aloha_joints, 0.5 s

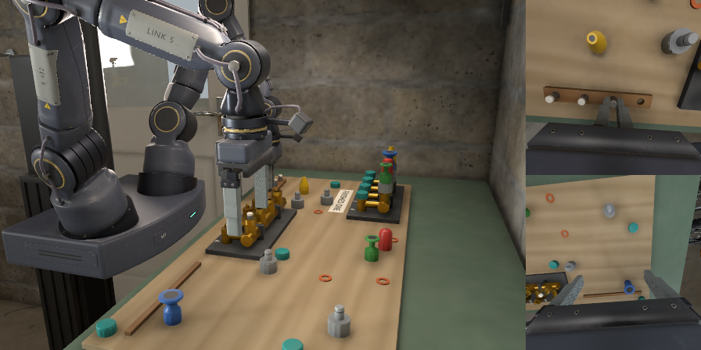R joints 5 21 3 92 -23 68 6, 468 -286 196, 0 0 -100, 1 -100 0, 110. L joints 11 15 -18 132 -28 28 -3, 292 334 45, 0 -1 -100, 1 -100 1, 12. Torso joints 512. Base. Camera 715 -909 447, -32 91 -27, 94 33 -3
[0.189, 0.258, -0.311, 2.295, -0.496, 0.486, -0.049, 0.10, 0.092, 0.359, 0.058, 1.610, -0.399, 1.185, 0.106, 1.00, 0.512, 0.000, 0.000, 0.000]

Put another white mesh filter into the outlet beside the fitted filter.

[0.152, 0.183, -0.295, 2.292, -0.484, 0.577, -0.035, 0.08, 0.092, 0.358, 0.058, 1.611, -0.399, 1.185, 0.106, 1.00, 0.512, 0.000, 0.000, 0.000]
